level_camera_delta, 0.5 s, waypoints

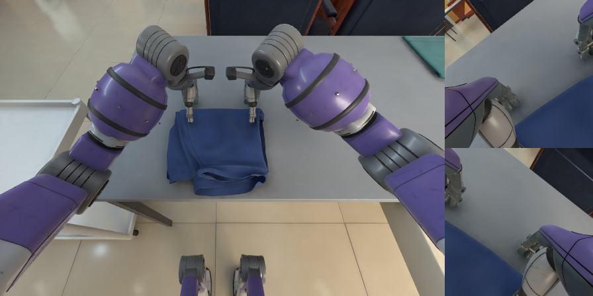R 83 403 367, 0 98 -20, -1 20 98, 80, tips 15 -1 124, 21 94 126, 4 94 126, -12 94 122. L -91 404 368, 0 98 -21, 1 -21 -98, 80, tips 15 0 124, 21 -95 125, 4 -94 125, -12 -95 122. Base. Head 0 60. Camera 1191, 0 87 50, 100 0 0

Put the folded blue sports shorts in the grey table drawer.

R500503497502500500489t500505500i500496500m500494500r500494500 L500502496502500500487t500493500i500507500m500506500r500505500 B500500500 E500499
